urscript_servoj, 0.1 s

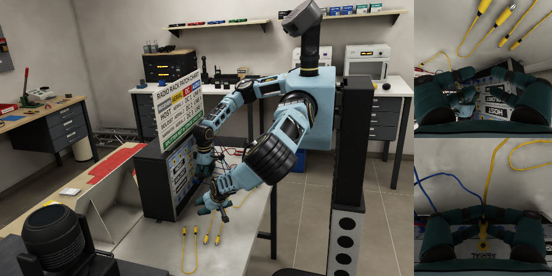R joints 81 6 -109 73 85 -68 -21, 476 16 906, 2 0 -100, 0 100 0, 0, tips 19 -5 107, 19 6 108, -19 12 108, -19 -12 108. L joints -13 93 -33 129 -123 14 93, 367 247 924, 43 -48 -77, 74 68 0, 21, tips 19 18 109, 19 -19 109, -19 -19 109, -19 19 109. Torso joints 804. Base. Camera -21 1137 1607, 36 -85 -38, -93 -36 -8
servoj([1.4095, 0.1083, -1.8943, 1.2722, 1.4885, -1.1882, -0.3651]) # right
rq_move(255) # right
set_thumb([0.019, -0.005, 0.107]) # right
set_index([0.019, 0.006, 0.108]) # right
set_middle([-0.019, 0.012, 0.108]) # right
set_ring([-0.019, -0.012, 0.108]) # right
servoj([-0.2280, 1.6225, -0.5722, 2.2470, -2.1410, 0.2406, 1.6190]) # left
rq_move(207) # left
set_thumb([0.019, 0.018, 0.109]) # left
set_index([0.019, -0.019, 0.109]) # left
set_middle([-0.019, -0.019, 0.109]) # left
set_ring([-0.019, 0.019, 0.109]) # left
set_torso([0.804])
set_base([0.000, 0.000, 0.0000])

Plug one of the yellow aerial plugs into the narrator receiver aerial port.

servoj([1.4013, 0.1034, -1.8962, 1.2524, 1.4780, -1.1778, -0.3709]) # right
set_thumb([0.019, 0.002, 0.102]) # right
set_index([0.019, -0.004, 0.099]) # right
set_middle([-0.019, 0.001, 0.100]) # right
set_ring([-0.019, -0.001, 0.100]) # right
servoj([-0.2287, 1.6225, -0.5719, 2.2464, -2.1384, 0.2394, 1.6162]) # left
rq_move(208) # left
set_middle([-0.019, -0.018, 0.109]) # left
set_base([0.000, 0.000, 0.0001])
